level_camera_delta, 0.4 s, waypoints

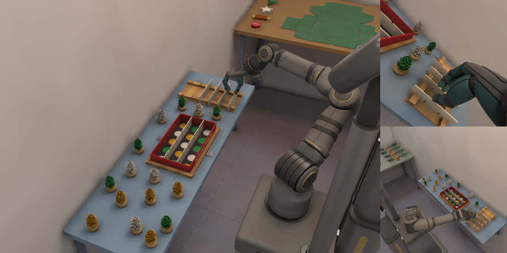R 159 887 1249, -8 100 0, -91 -7 41, 16, tips 12 25 105, 17 54 105, 3 53 105. Base. Camera 966, 0 65 76, 100 0 0

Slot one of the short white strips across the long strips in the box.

R516499522503499497499t500500499i500500500m500500500 B500500500
